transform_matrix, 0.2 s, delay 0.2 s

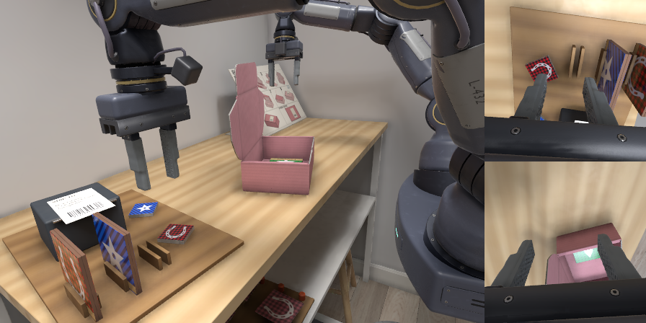R 529 -268 221, -3 20 -98, -100 2 3, 70. L 516 383 150, -1 -1 -100, 26 97 -1, 40. Base. Camera 227 693 303, 42 -85 -33, -91 -42 -6
right matrix: -0.022 -0.999 -0.030 0.529 -0.979 0.016 0.203 -0.268 -0.202 0.034 -0.979 0.221; gripper: 0.070
left matrix: -0.967 0.255 -0.006 0.516 0.255 0.967 -0.009 0.383 0.004 -0.010 -1.000 0.150; gripper: 0.040
base: 0.000 0.000 0.000

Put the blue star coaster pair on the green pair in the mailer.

right matrix: -0.022 -0.999 -0.031 0.529 -0.979 0.015 0.203 -0.268 -0.202 0.035 -0.979 0.221
left matrix: -0.966 0.260 -0.004 0.548 0.260 0.966 0.004 0.447 0.004 0.003 -1.000 0.148
